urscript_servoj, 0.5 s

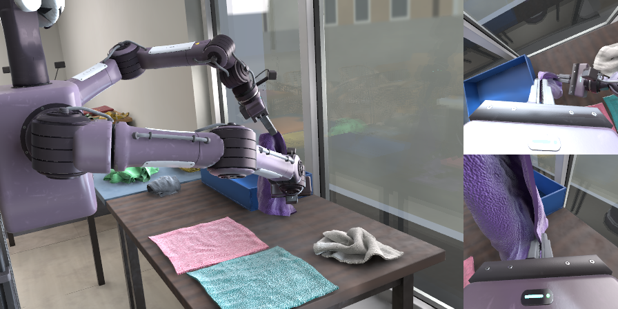R joints 80 13 -110 53 -8 17 -95, 715 74 66, 42 74 -53, 87 -49 0, 3. L joints 114 21 -106 73 -69 -2 -64, 692 115 263, 53 0 -85, -38 -89 -24, 4. Torso joints 688. Base. Camera -3 -1050 544, 42 87 -25, 89 -45 -8
servoj([1.4029, 0.2311, -1.9213, 0.9321, -0.1451, 0.3051, -1.6570]) # right
rq_move(248) # right
servoj([1.9908, 0.3716, -1.8571, 1.2738, -1.2125, -0.0342, -1.1252]) # left
rq_move(246) # left
set_torso([0.688])
set_base([0.000, 0.000, 0.0000])

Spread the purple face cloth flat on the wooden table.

servoj([1.6342, 0.4096, -2.0046, 1.2692, -0.3327, 0.1262, -1.5793]) # right
rq_move(254) # right
servoj([2.0066, 0.3911, -1.8493, 1.3152, -1.2239, -0.0387, -1.1213]) # left
rq_move(255) # left
set_base([0.000, 0.000, -0.0004])
